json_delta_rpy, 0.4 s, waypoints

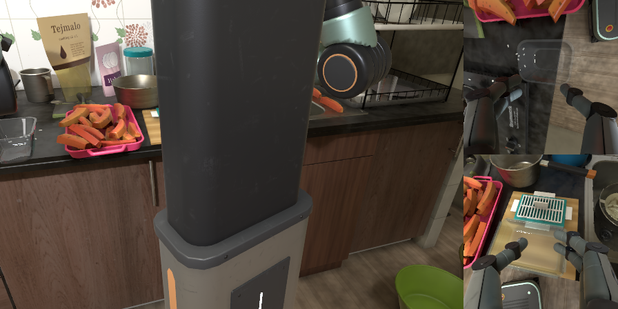R 413 -280 955, 66 -7 -75, -10 -99 0, 40, tips 0 -29 145, 12 28 146, -12 28 146. L 539 222 990, 25 -9 -96, -92 29 -27, 60, tips 0 39 145, 12 -38 147, -12 -38 147. Base. Camera -395 238 1238, 70 -55 -46, -61 -79 3

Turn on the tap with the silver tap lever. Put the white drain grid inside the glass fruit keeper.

{"right": {"position": {"x": 0.0, "y": -1.5, "z": -0.5}, "rotation": {"roll": 0.1, "pitch": 0.0, "yaw": 0.0}, "thumb": {"thumb_x": 0.0, "thumb_y": -0.6, "thumb_z": 0.5}, "index": {"index_x": 0.0, "index_y": 0.5, "index_z": 0.3}, "middle": {"middle_x": 0.0, "middle_y": 0.5, "middle_z": 0.3}}, "left": {"position": {"x": 0.0, "y": -1.5, "z": 0.4}, "rotation": {"roll": 0.1, "pitch": 0.0, "yaw": 0.0}, "grip": 0.48, "thumb": {"thumb_x": 0.0, "thumb_y": -0.8, "thumb_z": 0.2}, "index": {"index_x": 0.0, "index_y": -0.4, "index_z": 0.0}, "middle": {"middle_x": 0.0, "middle_y": -0.4, "middle_z": 0.0}}, "base": {"forward": -1.7, "left": -127.8, "turn_left": -0.4}}
